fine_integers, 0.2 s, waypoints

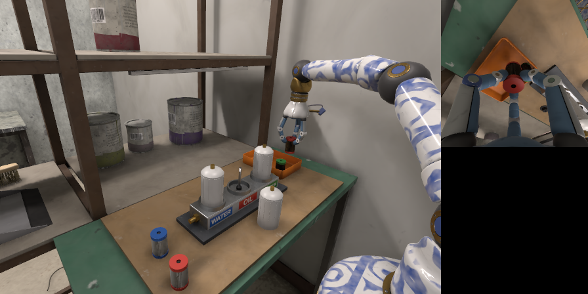R 535 -356 147, 0 2 -100, -19 98 2, 28, tips 0 -21 145, 16 10 146, -23 12 147. Base. Camera 151 445 460, 64 -67 -38, -72 -70 3
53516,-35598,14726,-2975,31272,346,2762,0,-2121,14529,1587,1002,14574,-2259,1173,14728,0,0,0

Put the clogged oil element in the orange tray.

53568,-36780,14081,-2613,31257,163,1284,0,-1352,14189,650,942,14222,-537,103,13927,-38,-6,0
